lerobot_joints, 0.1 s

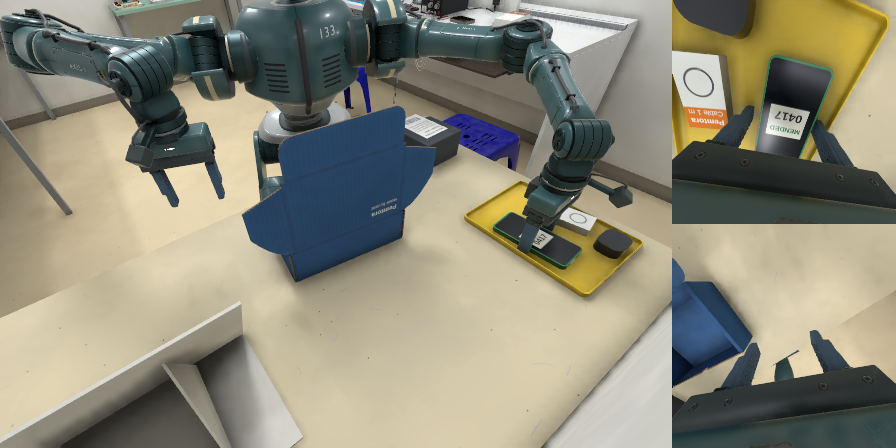R joints 124 51 -115 106 111 -87 50, 435 -239 157, 0 2 -100, 0 -100 -2, 70. L joints 94 50 -105 68 97 -80 46, 553 382 16, 0 0 -100, 47 -88 0, 80. Torso joints 247. Base. Camera 960 -62 518, -73 9 -68, 18 98 -7
{"right_j1.pos": 123.8, "right_j2.pos": 51.1, "right_j3.pos": -114.5, "right_j4.pos": 105.8, "right_j5.pos": 111.3, "right_j6.pos": -86.6, "right_j7.pos": 49.8, "right_grip.pos": 64, "left_j1.pos": 94.0, "left_j2.pos": 49.6, "left_j3.pos": -104.8, "left_j4.pos": 68.1, "left_j5.pos": 96.9, "left_j6.pos": -80.2, "left_j7.pos": 45.7, "left_grip.pos": 73, "t1.pos": 247.3, "forward.pos": 0.0, "left.pos": 0.0, "turn_left.pos": 0.0}

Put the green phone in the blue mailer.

{"right_j1.pos": 123.8, "right_j2.pos": 51.0, "right_j3.pos": -114.5, "right_j4.pos": 105.7, "right_j5.pos": 111.4, "right_j6.pos": -86.6, "right_j7.pos": 49.8, "right_grip.pos": 64, "left_j1.pos": 93.8, "left_j2.pos": 49.3, "left_j3.pos": -104.8, "left_j4.pos": 67.5, "left_j5.pos": 97.2, "left_j6.pos": -80.5, "left_j7.pos": 45.4, "left_grip.pos": 66, "t1.pos": 247.0, "forward.pos": 0.0, "left.pos": 0.0, "turn_left.pos": 0.0}
